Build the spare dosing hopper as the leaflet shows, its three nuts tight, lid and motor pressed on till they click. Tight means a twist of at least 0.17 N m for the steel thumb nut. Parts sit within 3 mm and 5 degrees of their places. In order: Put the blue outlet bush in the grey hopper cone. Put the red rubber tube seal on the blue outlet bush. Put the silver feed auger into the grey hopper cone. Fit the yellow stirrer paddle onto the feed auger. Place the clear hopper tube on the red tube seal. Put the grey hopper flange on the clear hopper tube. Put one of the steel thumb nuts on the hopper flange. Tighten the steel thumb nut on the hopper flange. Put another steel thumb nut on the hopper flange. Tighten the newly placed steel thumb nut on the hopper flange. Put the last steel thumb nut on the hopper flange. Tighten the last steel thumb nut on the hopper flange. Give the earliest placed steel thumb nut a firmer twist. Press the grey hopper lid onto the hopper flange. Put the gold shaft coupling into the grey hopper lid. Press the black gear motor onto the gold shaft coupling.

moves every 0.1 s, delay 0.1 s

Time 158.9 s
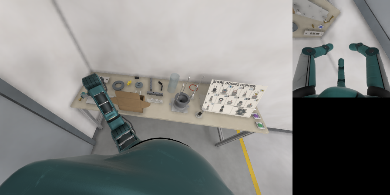C555 R410634355426554539436426481050t500467652i529517652m471517652e472629286 E521555

R500500500
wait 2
B506500506
B517500517
B530501530
R500502504 B541502542
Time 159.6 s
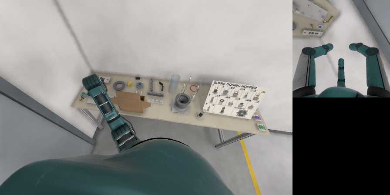C555 R411634355426554539436426480050t500467652i529517652m471517652e473630288 E521555

B550502550
B558503557
B563504563
R499500499500499499500 B566504567
B566504565
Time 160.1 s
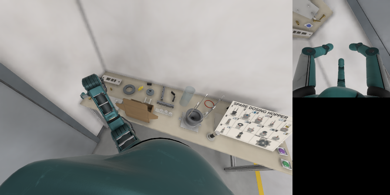C555 R410634354425554539436426480050t500467652i529517652m471517652e472630286 E521555

B565504564
R499500501 B560504560
B554503553
B545502544
R499499497 B535502534
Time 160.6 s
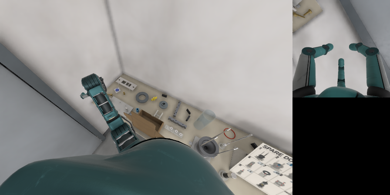C555 R410634354426555538436426480050t500467652i529517652m471517652e471629285 E521555

B523501523
B511501510
R501499497 B507501499
B514501492
B526500485
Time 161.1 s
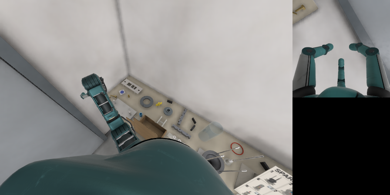C555 R410634354426555538435426480050t500467652i529517652m471517652e472629286 E521555

B538500476
R504503509499501501500 B549499469
B558499465
B563498462
B566498460
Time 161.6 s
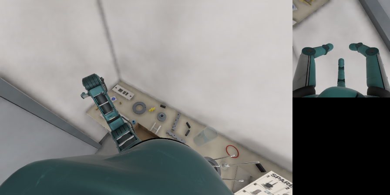C555 R411634355426554539436426481050t500467652i529517652m471517652e473630286 E521555

B566497459
B564497460
B561497464
B554498469
B545498475
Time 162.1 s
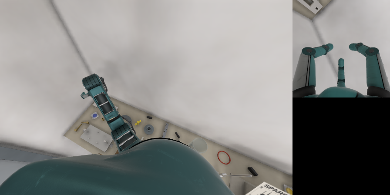C555 R411634354426554539436426481050t500467652i529517652m471517652e472630285 E521555

B534499481
B523499488
R497498495 B510499495
hold
hold
